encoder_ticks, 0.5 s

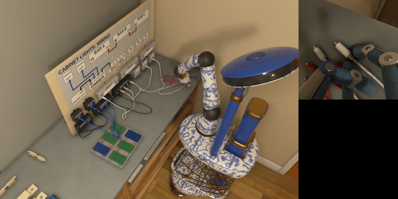R joints 36 24 12 123 -64 43 -54, 378 -303 18, -9 -56 -82, 14 81 -57, 26, tips 0 28 103, 16 8 146, -16 8 146. Torso joints 478. Base. Camera -147 976 1360, 38 -53 -76, -82 -57 0
2456,2319,2185,3445,1320,2540,1437,26,0,28,103,16,8,146,-16,8,146,478,0,0,2048

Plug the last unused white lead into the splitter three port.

2456,2323,2183,3445,1317,2539,1440,1,0,28,103,3,5,142,-2,4,142,477,0,0,2048
